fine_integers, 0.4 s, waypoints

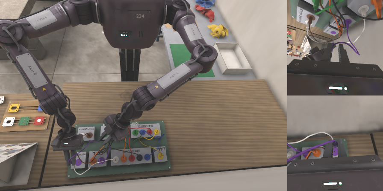R 679 -295 986, 73 -1 -68, -1 -100 0, 11. L 607 -152 1039, 34 -62 -71, 87 49 0, 18. Base. Camera 769 -47 1722, -49 12 -87, 9 99 9
67882,-29494,98620,28785,-206,12533,1119,60713,-15243,103929,12218,20872,-5065,1766,0,0,0

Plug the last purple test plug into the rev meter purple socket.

67796,-28975,97175,28771,-198,12558,0,60684,-15160,103966,12209,20859,-5063,1765,13,-2,3
